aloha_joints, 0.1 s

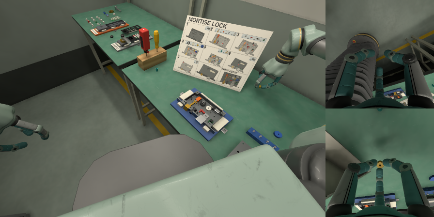R joints 98 80 -107 69 -114 97 -20, 402 -655 64, 0 0 -100, -93 37 0, 16, tips 0 -15 147, 15 8 147, -14 7 147. L joints 104 71 -92 130 -119 118 39, 353 329 171, 0 0 -100, 94 33 0, 41, tips 0 21 147, 18 -11 147, -37 -22 146. Torso joints 314. Base. Camera 93 -22 538, 54 -17 -82, -29 -96 0
[1.819, 1.237, -1.603, 2.265, -2.074, 2.062, 0.678, 0.29, 0.000, 0.021, 0.147, 0.018, -0.011, 0.147, -0.037, -0.022, 0.146, 1.702, 1.388, -1.875, 1.198, -1.997, 1.694, -0.341, 0.11, 0.000, -0.015, 0.147, 0.015, 0.008, 0.147, -0.014, 0.007, 0.147, 0.314, 0.000, 0.000, 0.000]

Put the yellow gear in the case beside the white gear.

[1.818, 1.237, -1.603, 2.265, -2.074, 2.061, 0.677, 0.29, 0.000, 0.021, 0.147, 0.019, -0.011, 0.147, -0.037, -0.022, 0.146, 1.751, 1.455, -1.851, 1.490, -2.087, 1.767, -0.164, 0.08, 0.000, -0.013, 0.146, 0.013, 0.007, 0.146, -0.012, 0.007, 0.146, 0.314, 0.000, 0.000, 0.000]
